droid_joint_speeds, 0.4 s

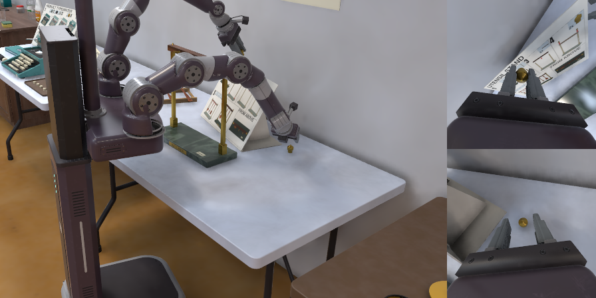R joints -1 64 16 65 103 32 46, 680 -68 835, 58 52 -63, 66 -75 0, 48. L joints 1 17 7 93 -6 28 131, 588 212 1114, 56 6 -83, -65 -59 -48, 24. Torso joints 691. Base. Camera -328 -1590 1622, 39 82 -42, 91 -42 3

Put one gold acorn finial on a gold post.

[-0.05, 0.25, -0.08, -0.21, -0.05, -0.06, 0.08, 0.49, 0.00, 0.00, 0.00, 0.00, 0.00, 0.00, 0.00, 1.00, 0.000, 0.000, 0.000, 0.000]
